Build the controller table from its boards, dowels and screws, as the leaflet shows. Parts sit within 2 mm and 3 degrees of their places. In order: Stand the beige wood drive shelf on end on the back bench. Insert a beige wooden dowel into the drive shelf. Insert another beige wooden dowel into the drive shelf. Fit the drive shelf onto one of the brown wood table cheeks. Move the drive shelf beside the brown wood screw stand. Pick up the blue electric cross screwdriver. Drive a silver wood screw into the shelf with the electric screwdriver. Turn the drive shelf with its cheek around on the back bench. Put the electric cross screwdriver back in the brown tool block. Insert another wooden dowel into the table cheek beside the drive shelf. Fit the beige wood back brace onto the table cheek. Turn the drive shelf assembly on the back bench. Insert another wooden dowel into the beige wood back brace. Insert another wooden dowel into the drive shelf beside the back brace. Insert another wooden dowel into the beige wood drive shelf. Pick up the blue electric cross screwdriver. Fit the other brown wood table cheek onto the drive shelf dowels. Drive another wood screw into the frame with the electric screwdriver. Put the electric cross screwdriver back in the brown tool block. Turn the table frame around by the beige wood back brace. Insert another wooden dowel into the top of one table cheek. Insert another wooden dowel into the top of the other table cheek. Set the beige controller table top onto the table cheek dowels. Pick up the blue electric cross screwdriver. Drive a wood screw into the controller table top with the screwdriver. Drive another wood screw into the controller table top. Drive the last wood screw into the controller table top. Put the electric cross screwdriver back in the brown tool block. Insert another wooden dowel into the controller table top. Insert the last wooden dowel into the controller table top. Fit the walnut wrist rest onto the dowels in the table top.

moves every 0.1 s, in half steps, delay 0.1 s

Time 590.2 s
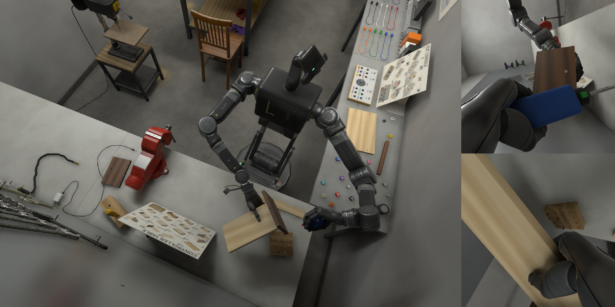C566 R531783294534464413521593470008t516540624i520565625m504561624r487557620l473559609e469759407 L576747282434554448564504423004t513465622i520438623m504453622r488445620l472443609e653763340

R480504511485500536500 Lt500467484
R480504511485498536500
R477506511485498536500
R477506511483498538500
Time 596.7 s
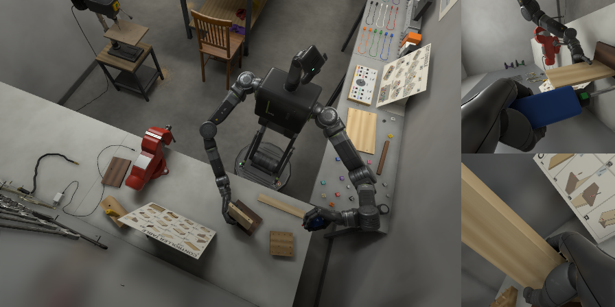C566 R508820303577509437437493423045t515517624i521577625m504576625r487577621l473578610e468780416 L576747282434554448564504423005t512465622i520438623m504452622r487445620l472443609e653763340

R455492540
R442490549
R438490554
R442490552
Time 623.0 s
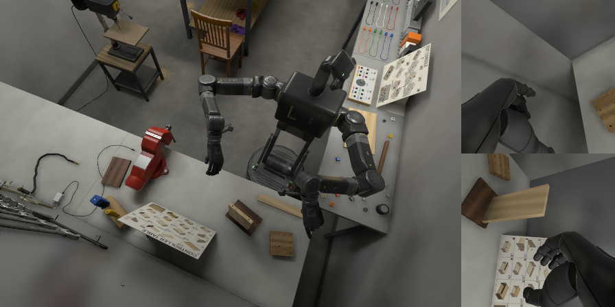C566 R473761353450582471550500413044t515517624i521576625m504576625r487577621l473578610e469743459 L580756287526596491501509600072t515512623i516394624m506456575r490460567l479461563e642737324

L497514500500506503500t500487502i499510502e511494500
L493526498500510503500t500486501i500511501e514492500
L490536498500510503500i500513495e511492500
L487542498499508501500i500511491e507504499
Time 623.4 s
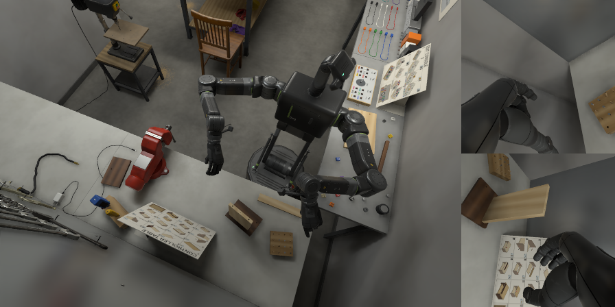C566 R473761353450582471550500413044t515517624i521576625m504576625r487577621l473578610e469743459 L578759287525596490504510599056t515501624i515404626m506457575r490460566l478461560e644736324

L487544498499508501500i500512484e500514497
L487546498499508501500t500500497i501511487e500520497
L486544497500508503500t500495493i501510492
L486542497501508501500t501489485i502510498
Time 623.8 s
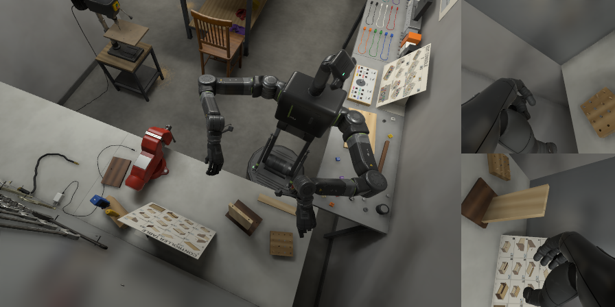C566 R473761353450582471550500413044t515517624i521576625m504576625r487577621l473578610e469743459 L575769286523596487510510599041t515496624i516422610m506457575r490460566l478461560e645738324

L487542498500508500500t500490484i501511500
L489542497499508501500t500491489i501510500
L486544497499508501500t501491495i501505500
L487544495500508500500t501489499i500503500
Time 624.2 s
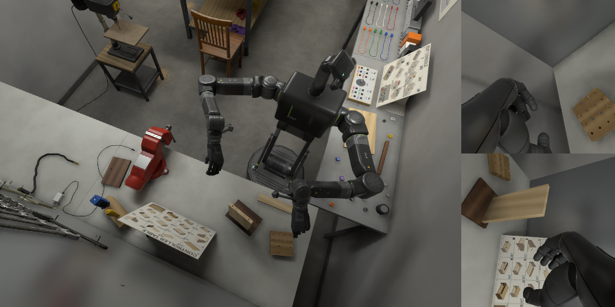C566 R473761353450582471550500413044t515517624i521576625m504576625r487577621l473578610e469743459 L572778285522597486516510598022t516483608i517435608m506457574r490460566l478461560e644743323

L487544498500508500500t501490500i500502500
L487544498500510500500t501491500
L486544497499510501500t500499498i501506497m500500499r500500499l501500499
L486544497500510500500t500503500i500501500m500499500r500499500l501500500
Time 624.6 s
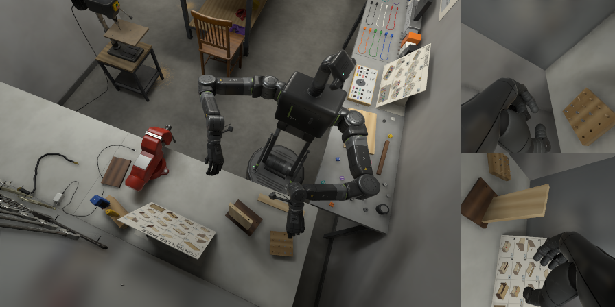C566 R473761353450582471550500413044t515517624i521576625m504576625r487577621l473578610e469743459 L568788284521597485522510597008t517471607i518438608m506457574r490460566l478461560e643748323

L486542497500510500500t500499500r500499500
L487544498500510500500m500500501r500500501
L489542497499510501500i500501499
L489542497499512501500t500498500i500499500
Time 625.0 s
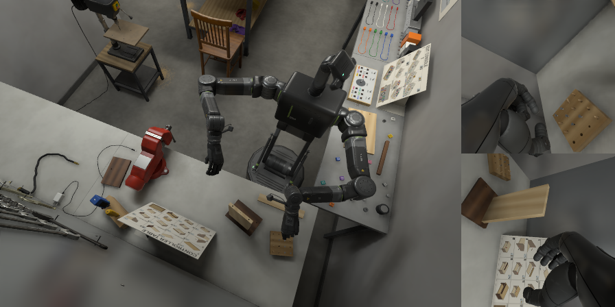C566 R473761353450582471550500413044t515517624i521576625m504576625r487577621l473578610e469743459 L565798283521596483529510595007t517470607i518439608m506456574r490459566l479461560e642753323

L487542498500512500500i500499500
L487544498500512500500
L487544498500512500500
L487546498500514500500
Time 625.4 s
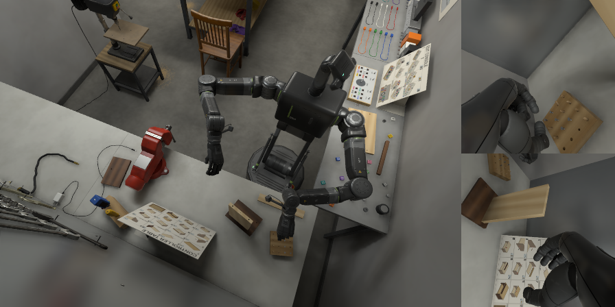C566 R473761353450582471550500413044t515517624i521576625m504576625r487577621l473578610e469743459 L562807282519596482537510592005t517468607i518438608m506457575r490460567l479461560e641758324

L489544500500514500500
L492546500500514500500
L492542500500514500500
L492544500500516500500e497514503
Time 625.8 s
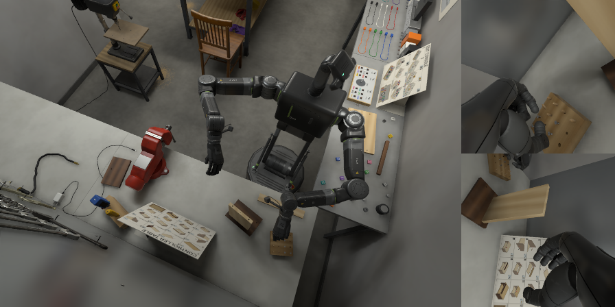C566 R473761353450582471550500413044t515517624i521576625m504576625r487577621l473578610e469743459 L559817282518596480546510588005t517468607i518438608m506457575r490460567l479461560e640763325

L493544501499516499500
L494542503499516499500
L494538503500514500500
L497528503500510500500
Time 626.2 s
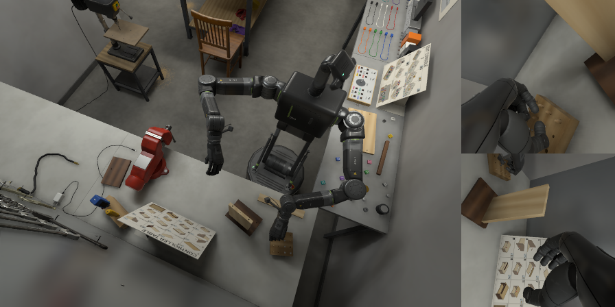C566 R473761353450582471550500413044t515517624i521576625m504576625r487577621l473578610e469743459 L557827282517596478556509582005t517468607i518438608m506457575r490460567l479461560e640767325

hold
hold
hold
hold
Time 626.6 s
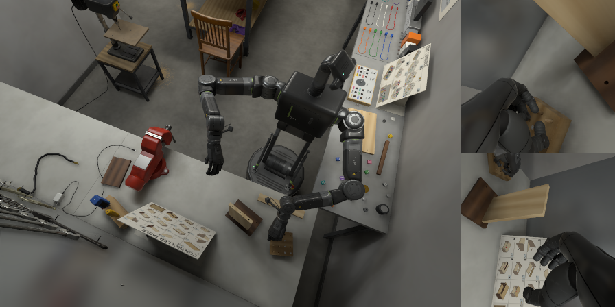C566 R473761354450582471550500413044t515517624i521576625m504576625r487577621l473578610e469743459 L556830282516596477560509580005t517468607i518438608m506457575r490460567l479461560e640768326

hold
L503498497
hold
hold
L501496501
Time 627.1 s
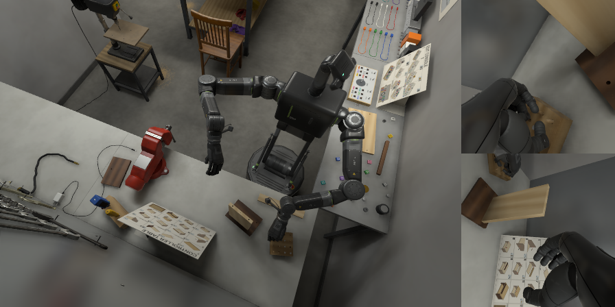C566 R473761353450582471550500413044t515517624i521576625m504576625r487577621l473578610e469743459 L556830282516596477559509580005t517468607i518438608m506457575r490460567l479461560e640768326

hold
hold
L501508501501500501500
L501520501
L504524502
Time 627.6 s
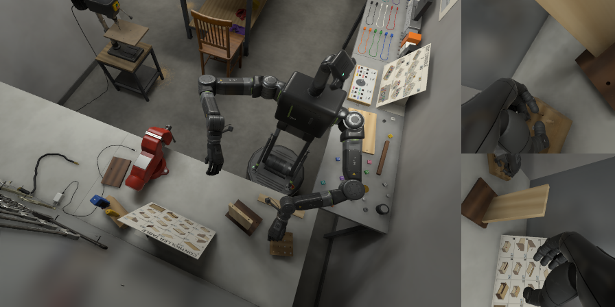C566 R473761354450582471550500413044t515517624i521576625m504576625r487577621l473578610e469743459 L556831282516596478559509580005t517468607i518438608m506457575r490460567l479461560e640769326

L504520502
L504516502
L501514501
hold
